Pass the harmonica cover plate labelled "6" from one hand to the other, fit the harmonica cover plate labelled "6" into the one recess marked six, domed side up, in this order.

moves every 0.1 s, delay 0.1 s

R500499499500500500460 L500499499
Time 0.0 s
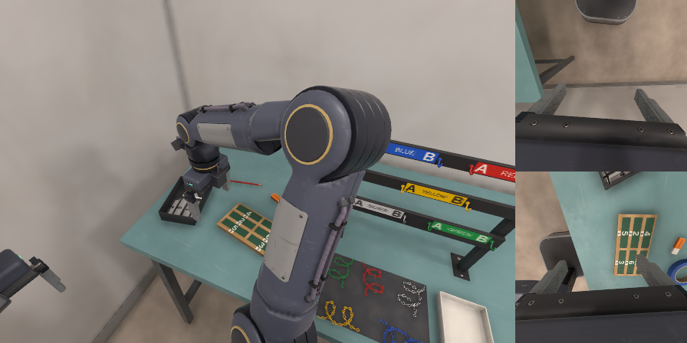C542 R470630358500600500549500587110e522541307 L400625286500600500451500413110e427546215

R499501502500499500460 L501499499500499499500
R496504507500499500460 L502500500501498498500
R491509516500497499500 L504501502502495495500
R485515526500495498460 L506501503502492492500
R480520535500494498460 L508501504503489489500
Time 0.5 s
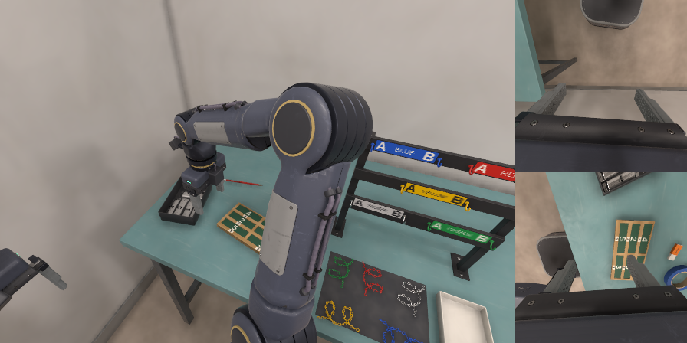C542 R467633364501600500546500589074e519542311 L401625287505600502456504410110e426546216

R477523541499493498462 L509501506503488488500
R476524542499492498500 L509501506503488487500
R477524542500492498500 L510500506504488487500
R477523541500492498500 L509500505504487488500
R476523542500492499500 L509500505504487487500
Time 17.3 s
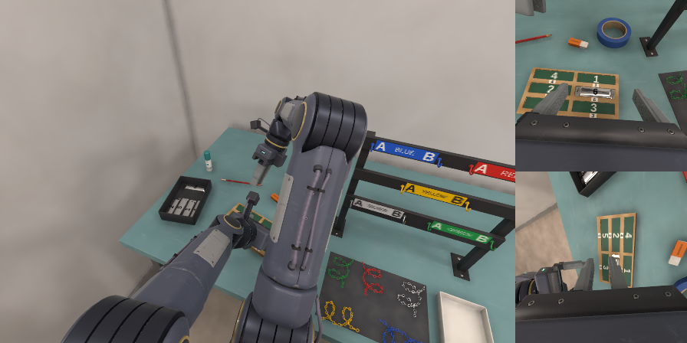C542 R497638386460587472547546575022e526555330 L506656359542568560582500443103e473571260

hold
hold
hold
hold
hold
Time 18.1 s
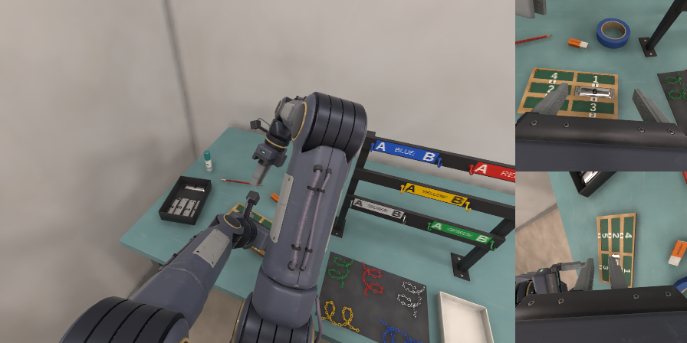C542 R497638385460587472547546575022e526555330 L507656359542568560582500443103e473571260

done
